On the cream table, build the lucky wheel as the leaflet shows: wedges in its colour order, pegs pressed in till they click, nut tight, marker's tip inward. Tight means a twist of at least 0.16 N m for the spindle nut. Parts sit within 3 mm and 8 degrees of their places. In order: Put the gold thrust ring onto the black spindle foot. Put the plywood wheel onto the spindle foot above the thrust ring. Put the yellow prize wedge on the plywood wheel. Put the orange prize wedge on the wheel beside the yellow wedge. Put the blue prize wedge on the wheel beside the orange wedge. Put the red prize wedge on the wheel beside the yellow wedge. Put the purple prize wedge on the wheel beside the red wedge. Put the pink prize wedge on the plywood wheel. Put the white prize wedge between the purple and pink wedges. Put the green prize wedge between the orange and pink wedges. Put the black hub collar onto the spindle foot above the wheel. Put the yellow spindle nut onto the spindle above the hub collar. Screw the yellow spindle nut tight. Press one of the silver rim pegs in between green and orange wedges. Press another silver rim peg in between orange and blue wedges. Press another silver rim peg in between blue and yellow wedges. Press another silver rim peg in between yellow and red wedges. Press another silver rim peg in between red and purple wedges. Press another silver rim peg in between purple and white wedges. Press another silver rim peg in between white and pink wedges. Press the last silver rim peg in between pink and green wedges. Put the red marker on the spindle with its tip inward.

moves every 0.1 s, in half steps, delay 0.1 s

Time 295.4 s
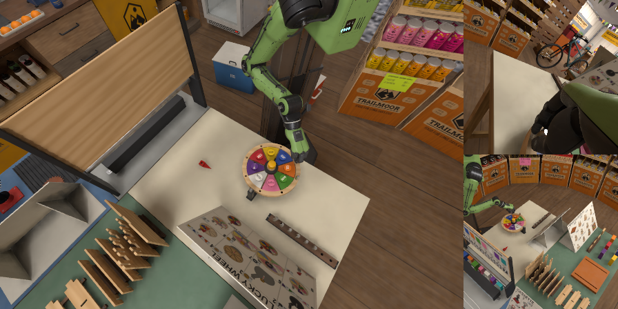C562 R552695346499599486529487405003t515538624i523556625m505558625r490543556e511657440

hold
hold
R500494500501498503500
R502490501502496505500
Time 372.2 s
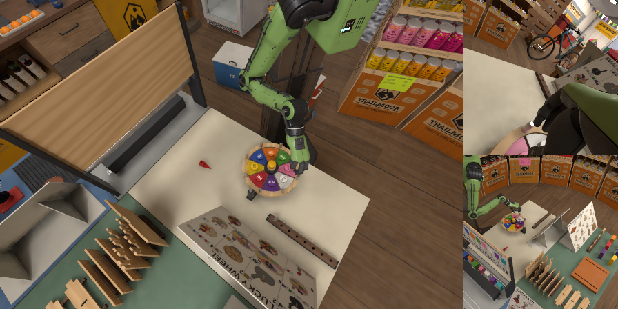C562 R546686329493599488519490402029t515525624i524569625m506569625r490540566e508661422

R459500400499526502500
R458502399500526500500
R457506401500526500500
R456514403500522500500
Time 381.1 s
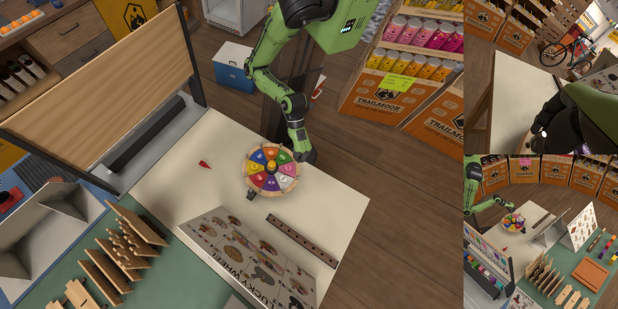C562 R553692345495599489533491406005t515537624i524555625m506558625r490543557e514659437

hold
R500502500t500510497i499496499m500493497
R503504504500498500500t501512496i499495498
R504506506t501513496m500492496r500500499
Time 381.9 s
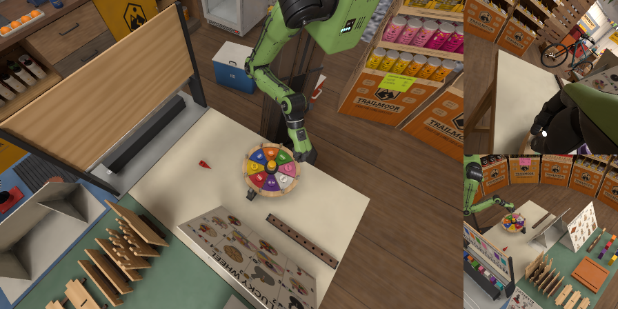C562 R553694346495599488534491406003t515538624i524554624m506558625r490543556e514659439

R494502499
R498502499
R504502502
R506502501500498500500
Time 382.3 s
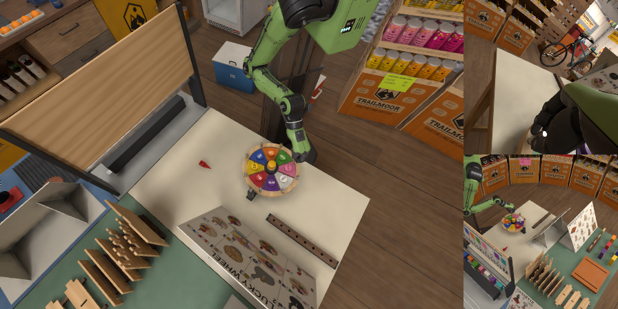C562 R552694345495599488533491406003t515538624i524554624m506558625r490543556e513658438

R504504502
hold
R500502500t500513496m500492497
Rt500515495i498496499m500491497
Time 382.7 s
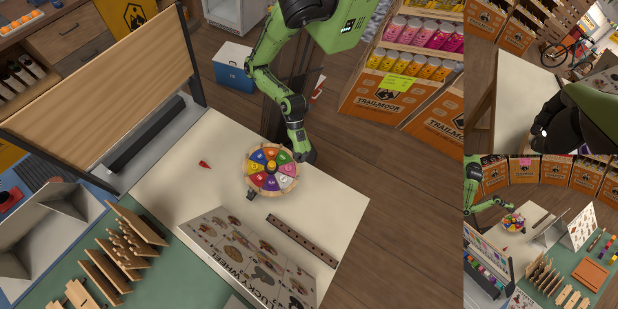C562 R553694345495599488534491406003t515538624i524554624m506558625r490543556e514658439

Rt501516494i498495498m499490496
Rt501517494i498494498m499489495
R500504500
R500508500
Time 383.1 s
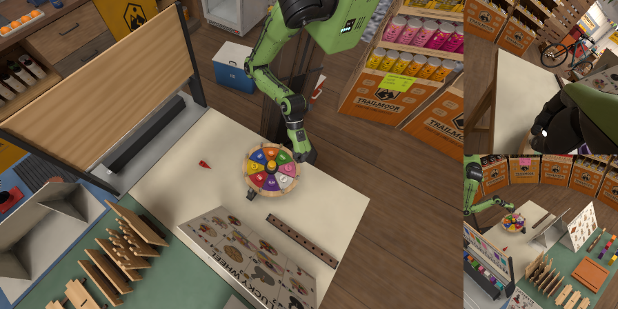C562 R553694345495599488534491406002t515539624i523554625m506558626r490543556e514659439

R500514500
R500518500
R500522500
R500524500
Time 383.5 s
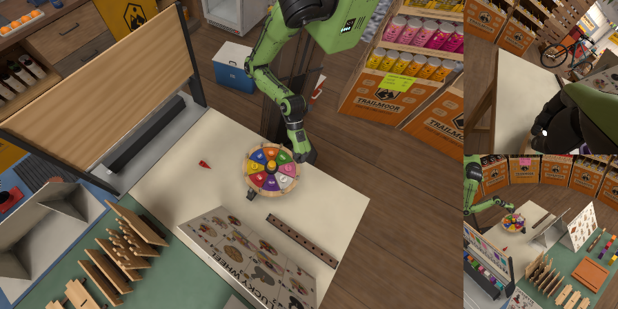C562 R553695345495599488534490406002t515539624i523554625m506558625r490543556e514658439

R498522499
R499518502
R498512504
R498502504
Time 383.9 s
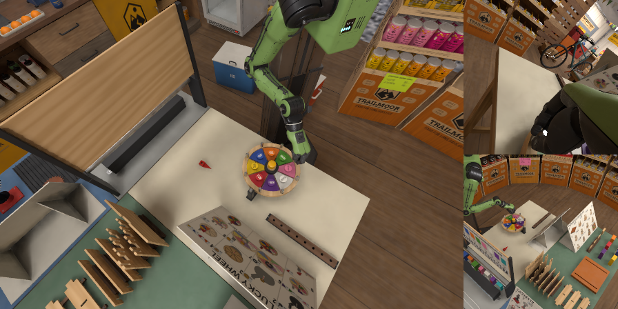C562 R553697345495599487534490407002t515539624i523554625m506558625r490543556e514658439

R499498502
R500498500
hold
Rt500513494i499496498
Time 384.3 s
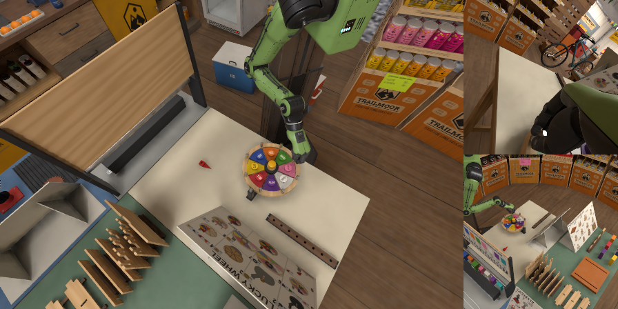C562 R553696345495599489534491406002t515539624i523554625m506558625r490543556e514658439

Rt500511496i500497499m500491496
hold
hold
hold
R497498512t500506498i499499499m500495498
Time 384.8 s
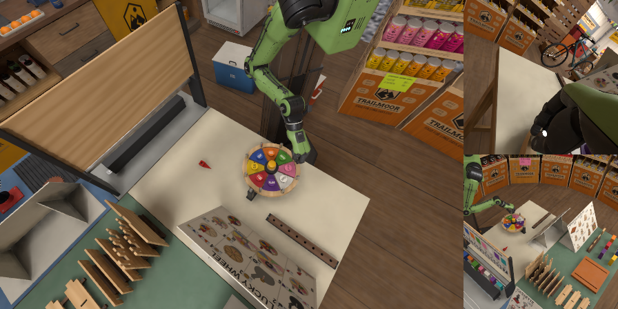C562 R553696345495599488534491406002t515538624i524554625m506558625r490543556e514658439

R491496522500498500500t500500499i500501500m500499500
R490496526t500498500i500502500m500501500
R491498522t500498500i500503500m500502500
R495498511i500502500
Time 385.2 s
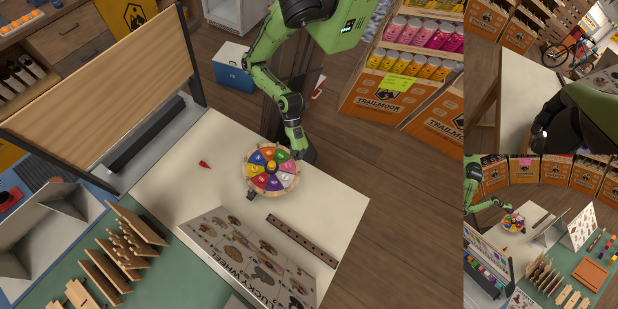C562 R551696350495599488535491407006t514536624i524555625m506560626r490543556e511656442

R498500504
hold
hold
R502500496
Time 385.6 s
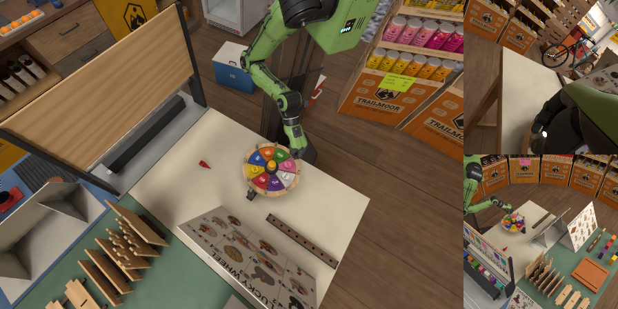C562 R550695351495599488535491407008t514536624i524557625m506561626r490543556e510655444

R503500495
R504500495
Rm500499500
hold
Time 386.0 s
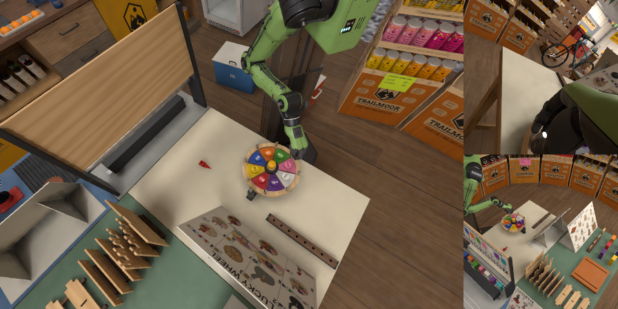C562 R551695350495599488535491407008t514535624i524557625m506561626r490543556e511656443

hold
R500484500t501494500i500506500m500504499r500499503
R500468500t501493500r500499505
R500464500502502501500t501495500i500506501r500499505
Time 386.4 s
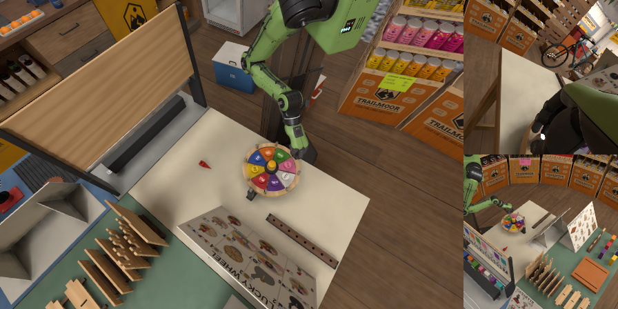C562 R551693350495599488535491407014t515532624i524560625m506562625r490542558e511656443

R500470500t500499500r500499505
R500482500r500499505
Rr500499504
hold
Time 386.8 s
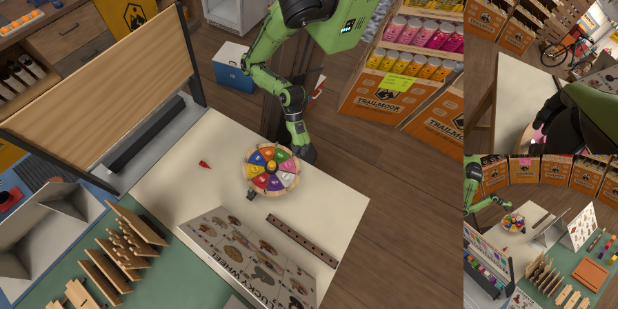C562 R551688350494599489534492406019t515530624i524564626m506564625r490541565e510656441

hold
Rt500499501i500502501m500499500
Rt500490502i499512502m500493496
Rt500476502i498527502m499480476
Rt500466499i494534498m500479459
Rt500469497i495528496m500490461
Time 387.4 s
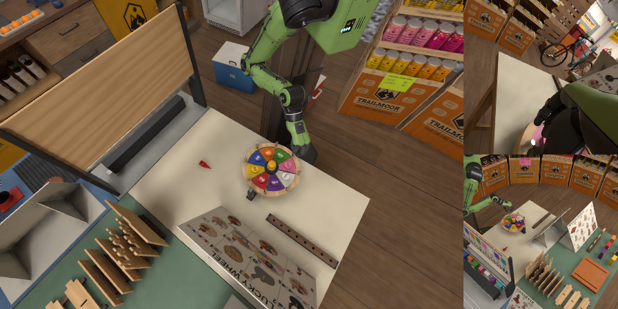C562 R551688350494599489534492406032t515519626i523578628m506554616r490541566e510656441

Ri494515496m501499475
hold
hold
hold
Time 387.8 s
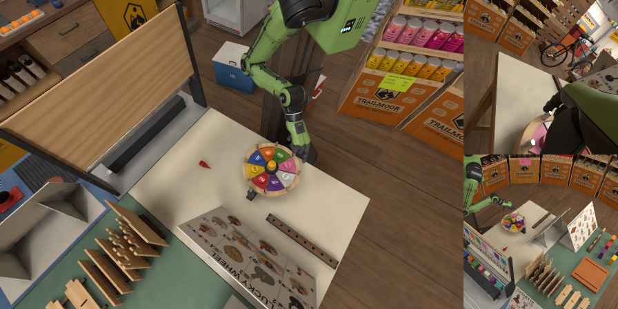C562 R551688350494599489534492406071t515489623i516606624m506543575r490541566e510656441

B499500497
B495500487
B490500471
R496498503498500499500 B485501456
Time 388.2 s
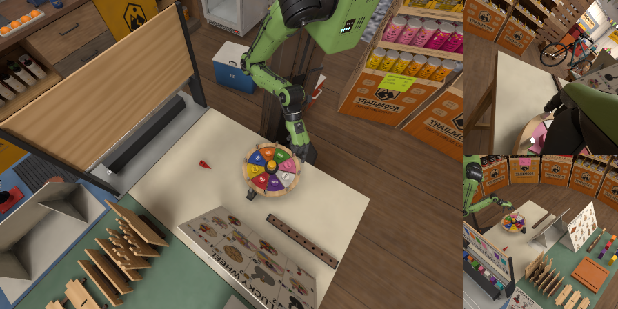C562 R550688351494599489532492406071t515488623i515606624m506543574r490541566e510656443

R496498505 B480501444
B477501436
B475502430
B475502427
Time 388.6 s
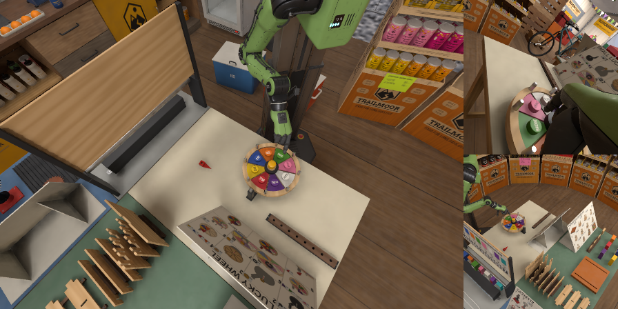C562 R534688364493599490517491402071t515488623i515606624m506543574r490541566e509656461

B475502430
R500500500 B477502435
B479501442
B483501454
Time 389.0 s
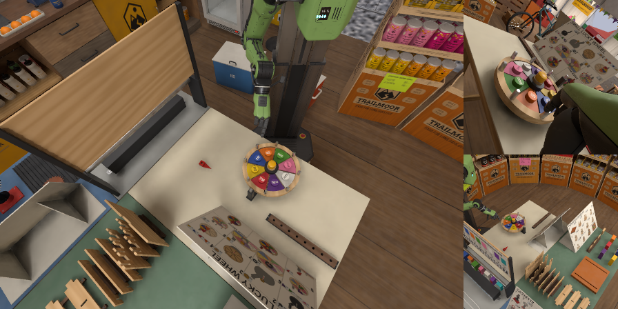C562 R516688385491599491496491401071t515488623i515606624m506543574r490541566e512656484

B488501467
B494500481
hold
R502502494
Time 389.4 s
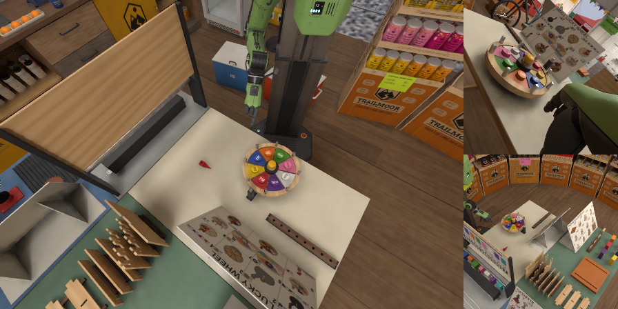C562 R509688397490599492485491402071t515488623i515606624m506543574r490541566e516656496

R502500496
hold
hold
hold
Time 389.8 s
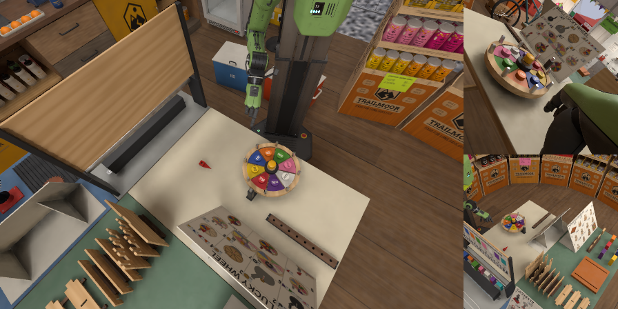C562 R510688396490599493485491401071t515488623i515606624m506543574r490541566e517656496

hold
R488502489500502502500t500503501i500497501
R475506477500504502500t500511501i500489502
R456510462502510504500i500489501
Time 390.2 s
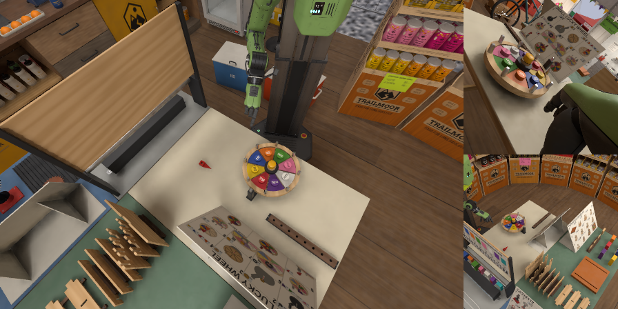C562 R508688395489599493485491402070t515489623i515605624m506543574r490541566e515656495

R440512448504514504500t500512500i500487500
R429514439504516504500t500511500i500489500
R425516435502518506500t500512500i500487500
R423516433504518506500t500513500i500487500
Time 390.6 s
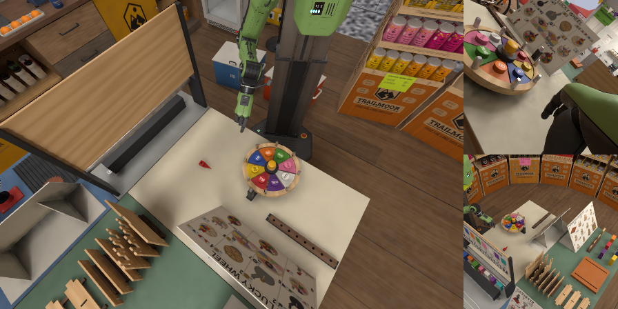C562 R497691385486599496476493403047t515504624i515588625m506543574r490541566e505659483

R421514435504520504500t500503500i500498500
R421514435504520504500t501509499i501493499m500500498r500500498
R421514435504518504500t500502500i500497500m500501500r500499500
R423514435504516504500t500503500r500500501
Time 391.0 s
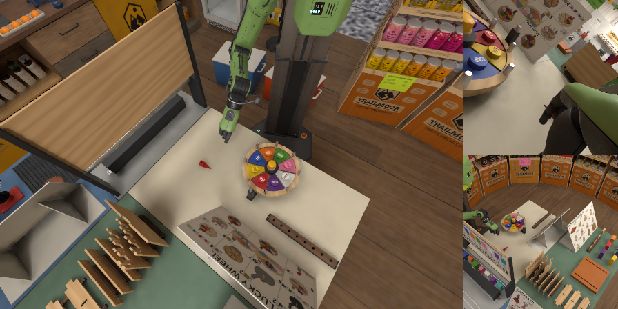C562 R480695371483599502462495408031t515514624i515579625m506543574r490541565e497661466

R421514435504516504500t500504500i500496500r500500501
R423512435504514502500t501511498i501488498m500500497r500501498
R425512439504512502500t500500501i500501500m500499500r500499500
R436512449504510502500t500496501i499505501m500500501r500500501
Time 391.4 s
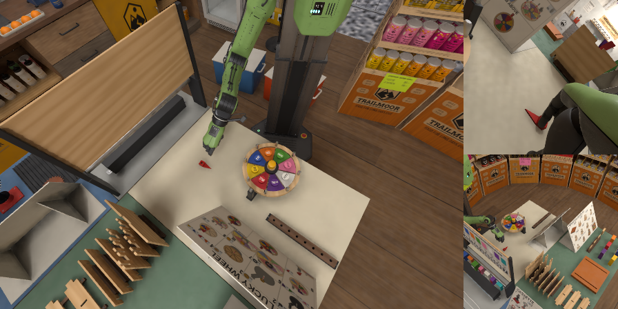C562 R463698357482598508452498413021t515521624i516571625m506544573r490541565e492660448

R446510458502506502500i499507501
R463506470502504502500
R475502483
R488500493
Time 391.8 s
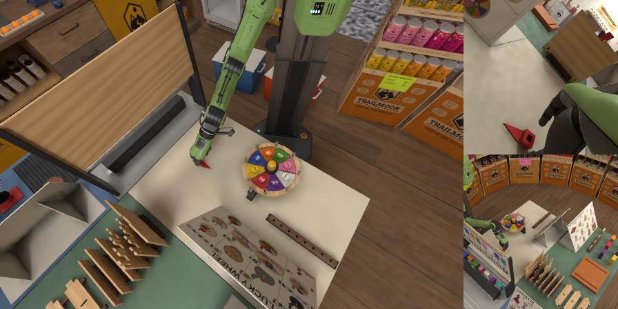C562 R452700348482598511447500415027t515518625i515576625m506544574r490540566e489656435

hold
hold
hold
R502510502t500506500i500496500
R504522502500498498500t500514500i500488500
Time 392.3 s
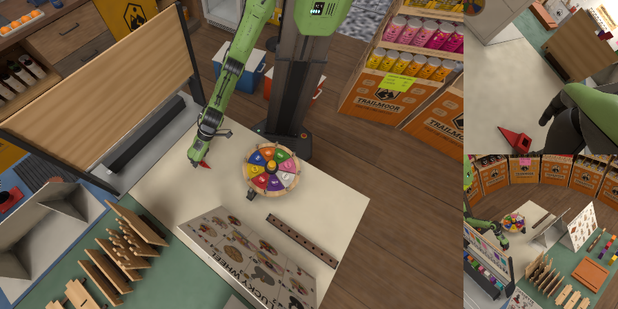C562 R450700347482598511446500416027t515518625i515576625m506544574r490540566e488656434

R504530500t500514500i500488500
R502530500500496500500t500506500
R502524500t500502500
R502518500500498500500t500505499i500495499m500500499r500500498
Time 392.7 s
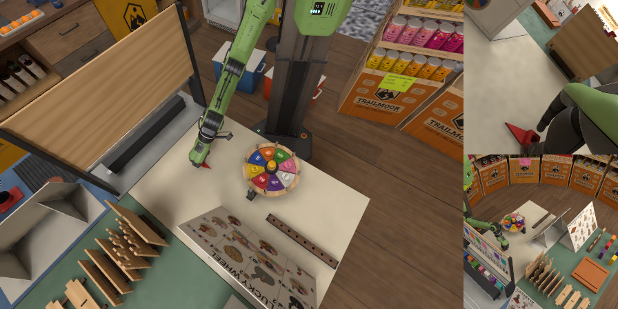C562 R450706347482598511448500415008t515531625i515564626m506544574r490540566e490656434

R500512500t500506498m500500497r500500497
Ri501494499r500500497
Rm500500497r500500497
Rm500500497
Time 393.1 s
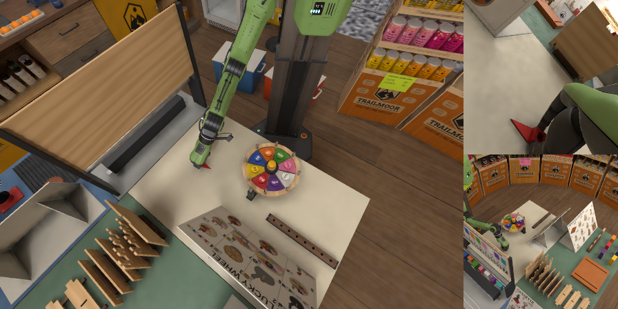C562 R451708347482598511449500414008t515531624i515564626m506544572r490541564e490657434

Rr500501498
hold
hold
R500502500500498502500
R502502500502490504500
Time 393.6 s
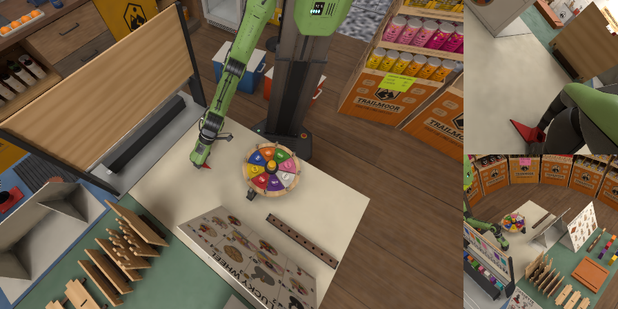C562 R450708347482598511449500414008t515530624i516563626m506544569r490542561e490657434

R504500500504482510500
R504502500507476514500
R504502500507470516500
R504502502507468518500
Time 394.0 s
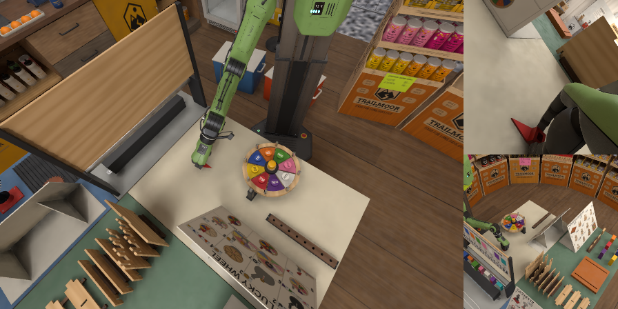C562 R451708347471595511465500406008t515530624i516563626m506544569r490542561e491657436

R504502502505468520500
R504502502503468520500
R506504502503468520500
R506504502503468522500t501506499m500500499
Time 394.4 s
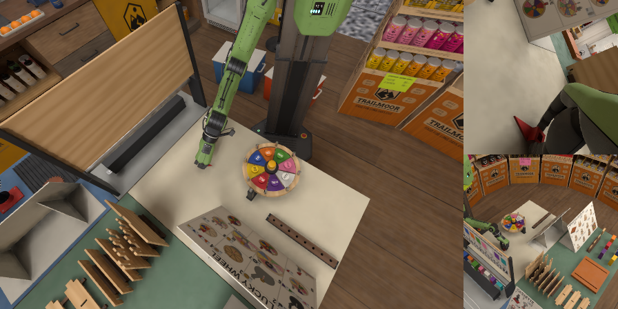C562 R451709347457590506485500401008t515530624i516563626m506544569r490542561e492658439

R504502502501470522500
R504502504499470522500
R504504504499472522500
R502504504497474522500
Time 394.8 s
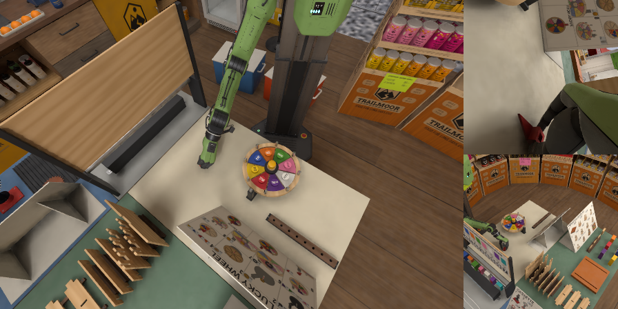C562 R451709347442581495509500400008t515531625i516564626m506544568r490542561e493660443

R502502502497476520500
R502502502497480516500
R502502502497486512500
R502502502498492506500
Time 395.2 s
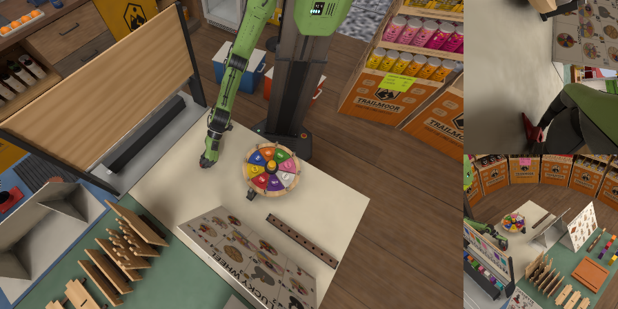C562 R451709347433572483525500403008t515531625i516564626m506544568r490542561e493660448

hold
R500500500500500500500
hold
Rt501504499i500496499
Rt500501500i500499500
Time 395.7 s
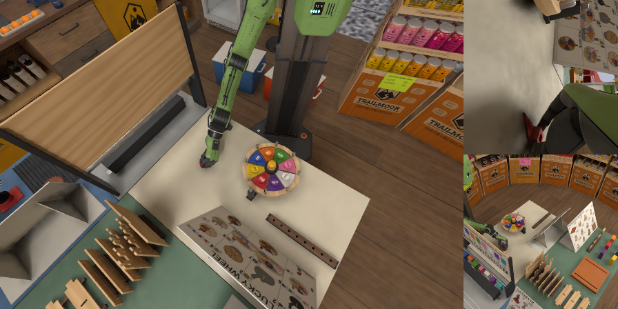C562 R451709348432571481527500404008t515531625i516564626m506544568r490542561e493660449

Rt500499500i500501500
Rt500498500i500502500
Rt500497500i500503500
Rt500496500i500504500
Rt500492500i500508500m500500502r500499502
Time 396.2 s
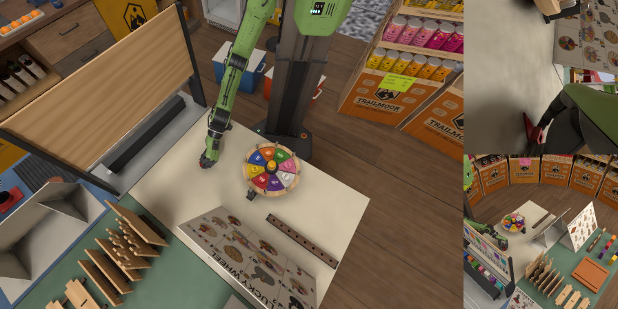C562 R451709348432571481527500404013t515528625i516566626m506544568r490542561e493660449

Ri500507499m500499504r500499504
Rr500499504
Ri499501500m500500504
hold
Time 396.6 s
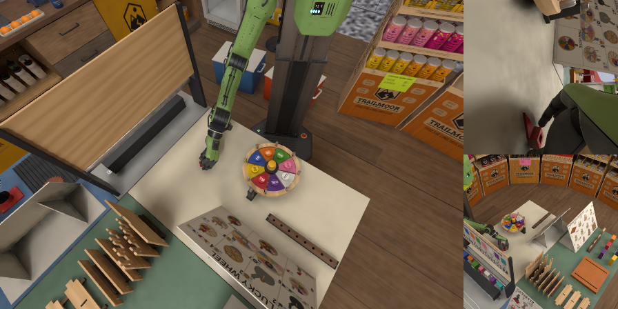C562 R451709348432571481527500404023t515521625i516574625m506543572r490540565e493660449

Rr500500501
hold
R500492498502506496500
R500486498502512490500
R498484496503520484500
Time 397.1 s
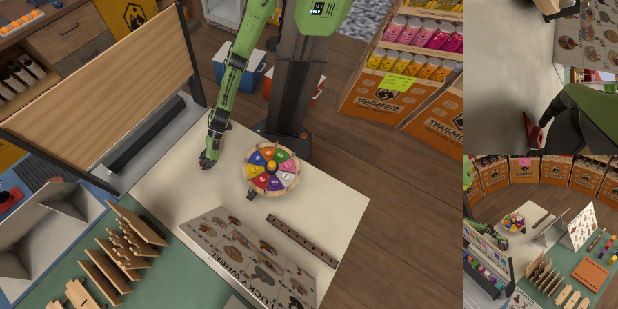C562 R451708348433572483525500403023t515520625i515574626m506543574r490540566e493660449

R496488496503526478500
R496490494503534474500
R496492496503538470500
R496492496501540472500
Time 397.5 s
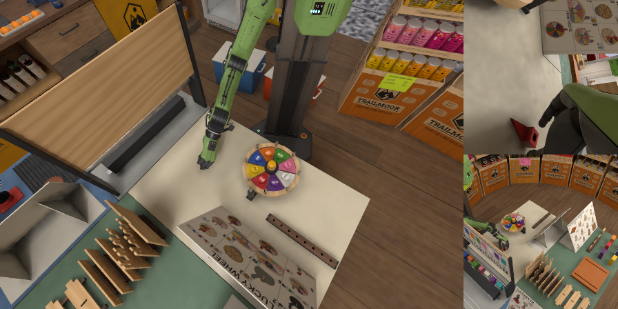C562 R451706347443582496506499400023t515520625i515574626m506543574r490540566e492659444

R496492498497538474500
R494494498495538474500
R494496498495538476500
R494494498493540476500
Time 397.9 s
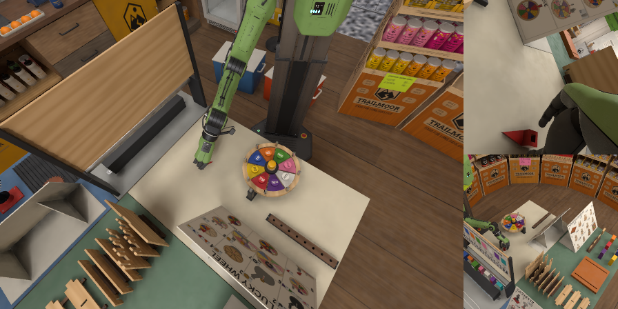C562 R451705347462592508477499403023t515520625i515574626m506543574r490540566e491658438

R496494500491540478500
R496496502489540478500
R496498502487540481500
R496496502485538481500
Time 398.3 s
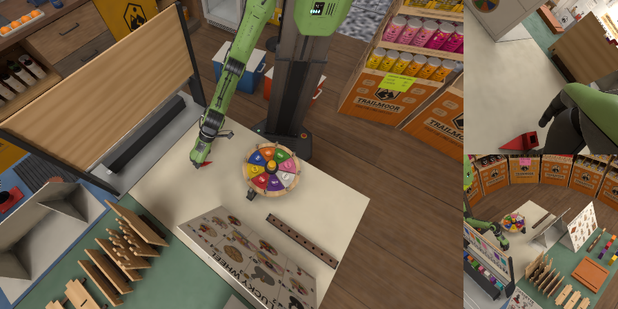C562 R451704347481598511449499414023t515520625i515574626m506543574r490540566e489656435

R496496502485538483500
R496498502483538483500
R496498502481538483500
R496498504479538483500
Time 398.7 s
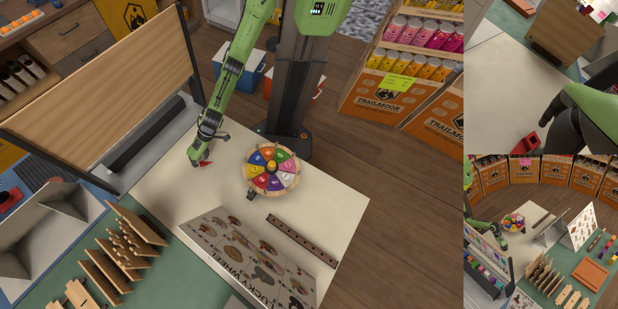C562 R451704347497600502426499433023t515520625i515574626m506543574r490540566e488656435

R496498506479536485500
R496502506477532487500
R498502504473526487500
R498502504474524489500
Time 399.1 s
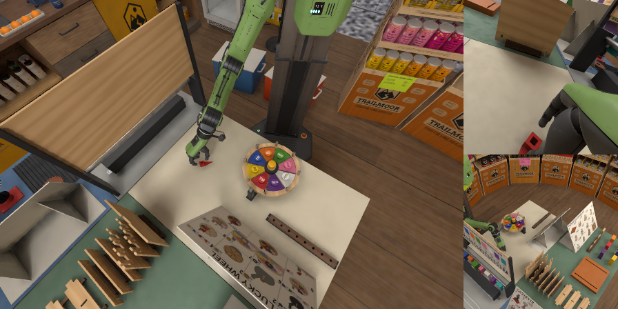C562 R450704348507599485411499455023t515520625i515574626m506543574r490540566e487656439

R498500506474522489500
R500500506478518491500
R500498504482512493500
R500500502490506496500
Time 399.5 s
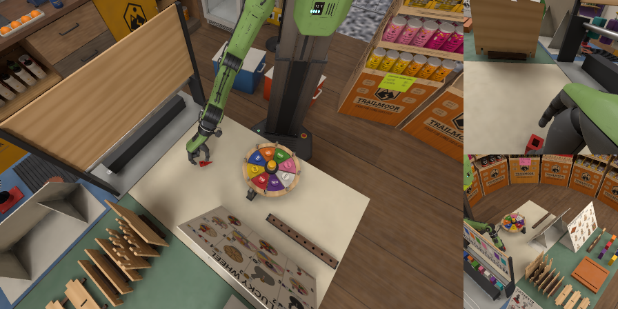C562 R450704348511593465405500470023t515520625i515574626m506543574r490540566e487657445

hold
hold
R500510498t500506500i500494500
R500522498500498500500t500513500i501487500
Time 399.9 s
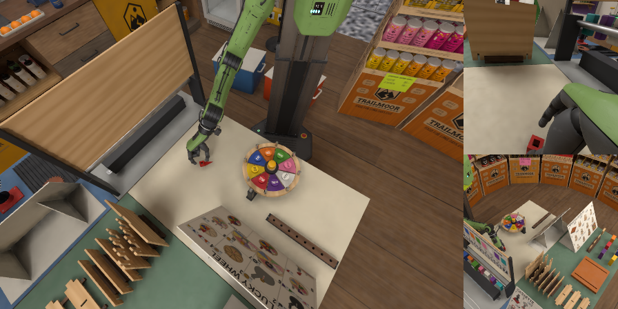C562 R450704348511591461404500472023t515520625i515574626m506543574r490540566e486657447

R500524498500496500500t500506499i501493499m500500499r500500499
R500518498t500502499i500496499m500500501r500500501
R500510500t500501499i500497499r500500501
Rt500505499i500493499m500500499r500500499
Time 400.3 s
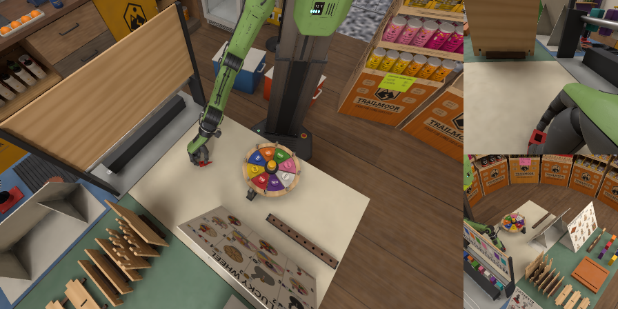C562 R450708347512591461404500471011t515528624i516565625m506544574r490540566e488657446

Rm500500497r500500497
Rm500500497
Ri501495499m500500497r500500497
Rm500500497
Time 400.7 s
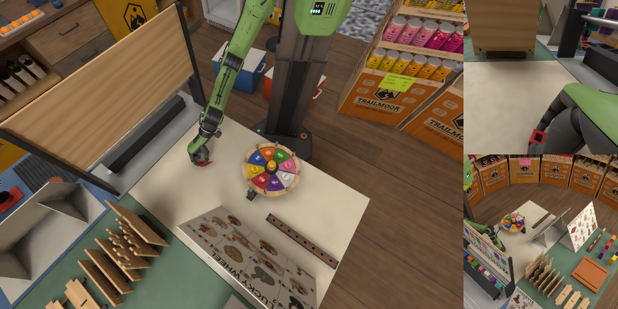C562 R450708347512591461404500470009t516529624i515563625m506544571r490540563e488657446

Rm500500497r500501498
R498504500502500500500
R498502500508496502500
R500502500512494505500
R498502498516490505500
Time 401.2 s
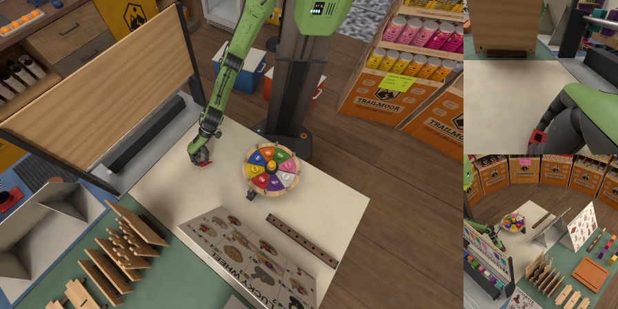C562 R450708347512593464405500469009t516529624i516562625m507544568r490541561e488657445

R498502496518488507500
R500502498516490505500
R500502500512492503500
hold
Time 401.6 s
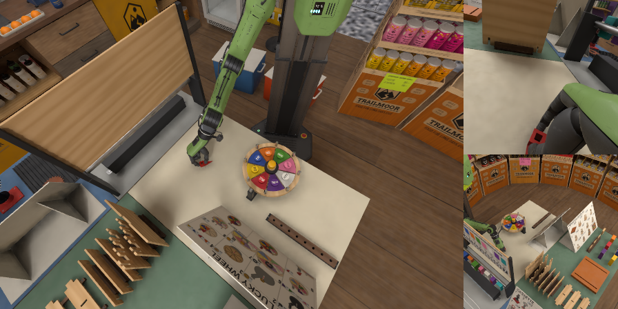C562 R450708347510596475407500462009t516529624i516562625m507544568r490541561e488657441

hold
Rt499506499i500494499
R500504500t500512497i501489497m500500499r500500499
Rt501518495i503483494m500501498r500501497
Rt501519494i503482493m500500497
